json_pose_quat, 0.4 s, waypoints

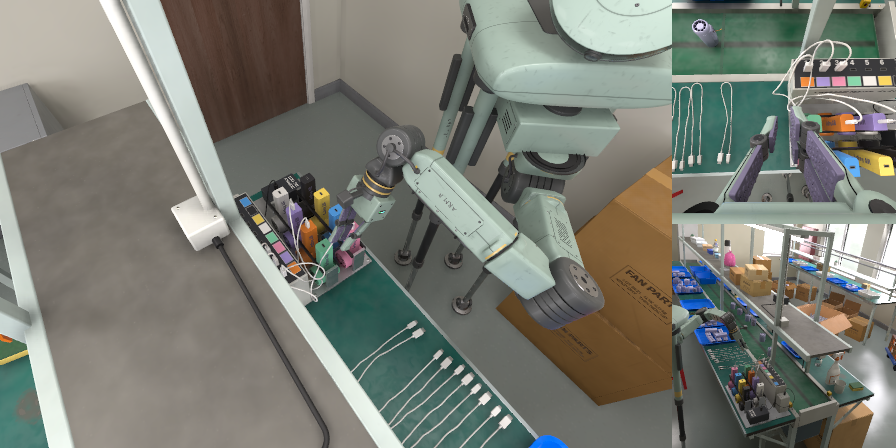R 418 -445 282, 28 -38 -88, -78 -63 2, 16. Base. Camera 831 -431 928, -57 -4 -82, -8 100 0
{"arm": {"position": [0.418, -0.445, 0.282], "rotation": [0.115, 0.875, -0.417, 0.216], "gripper": 0.016}, "base": [0.000, 0.000, 0.000]}

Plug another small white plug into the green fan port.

{"arm": {"position": [0.459, -0.325, 0.196], "rotation": [0.056, 0.889, -0.442, 0.106]}}
